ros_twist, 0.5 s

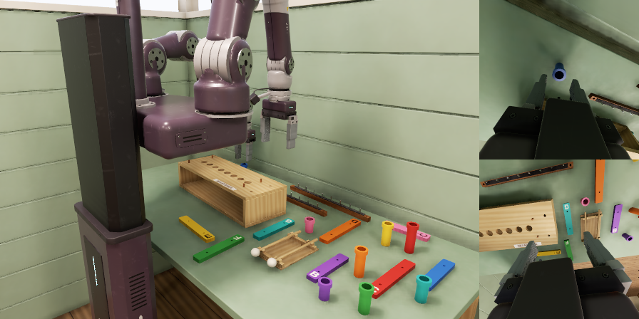R 337 -93 1028, 0 0 -100, 0 -100 0, 94. L 547 306 844, 0 0 -100, 19 -98 0, 48. Base. Camera -430 -825 1298, 62 73 -30, 76 -65 0

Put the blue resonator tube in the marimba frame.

right_twist: {linear: {x: 0.000, y: 0.000, z: 0.000}, angular: {x: 0.00, y: 0.00, z: 0.00}}
right_gripper: {position: 0.094}
left_twist: {linear: {x: 0.008, y: 0.002, z: -0.048}, angular: {x: 0.02, y: 0.00, z: 0.00}}
left_gripper: {position: 0.048}
cmd_vel: {linear: {x: 0.000, y: 0.000}, angular: {z: 0.000}}
